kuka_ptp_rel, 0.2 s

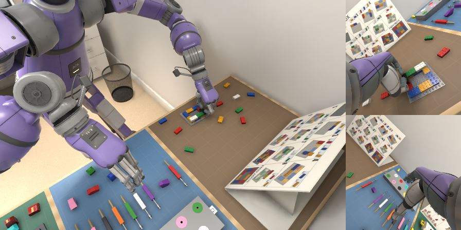R joints 69 62 -34 143 -129 97 -119, 419 -206 225, 0 0 -100, 100 0 0, 96, tips 15 -12 123, 21 106 124, 4 106 125, -13 107 122. L joints 46 63 -44 118 41 -48 26, 446 223 23, 0 0 -100, -90 43 0, 3, tips 17 -34 105, 18 -60 107, 7 -44 69, -10 -41 62. Torso joints 404. Base. Camera 658 -331 655, -37 55 -75, 85 52 -4

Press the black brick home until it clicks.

R: PTP_REL {A1 -0.02, A2 0.00, A3 -0.01, A4 -0.09, A5 -0.01, A6 -0.07, A7 -0.06}
L: PTP_REL {A1 4.01, A2 -1.81, A3 -1.58, A4 0.34, A5 4.48, A6 -2.06, A7 -6.17}
L: GRIP(14.2)
L: SET_thumb({thumb_x -0.1, thumb_y 4.4, thumb_z -0.7})
L: SET_index({index_x -0.3, index_y -5.5, index_z 0.1})
L: SET_middle({middle_x 0.0, middle_y 0.0, middle_z 1.6})
L: SET_ring({ring_x 0.0, ring_y 0.5, ring_z 3.0})
